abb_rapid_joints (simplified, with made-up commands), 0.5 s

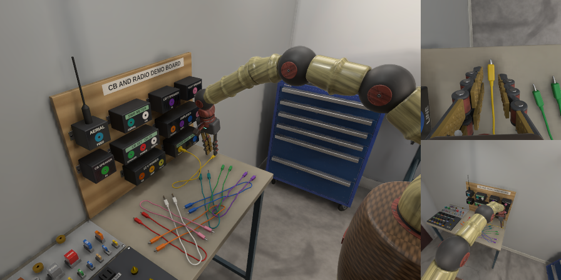R joints 2 61 16 48 -14 54 89, 829 -85 47, 2 -20 -98, -99 -11 1, 23. Torso joints 325. Camera 158 736 743, 55 -66 -52, -77 -64 1
MoveAbsJ [2.2,61.1,15.6,47.9,-14.0,54.3,89.3], v10, fine, tool0;
g_MoveTo 22.6;
Set_torso [325.4];

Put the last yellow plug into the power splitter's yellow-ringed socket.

MoveAbsJ [2.4,61.7,16.7,48.3,-14.0,51.2,90.4], v50, fine, tool0;
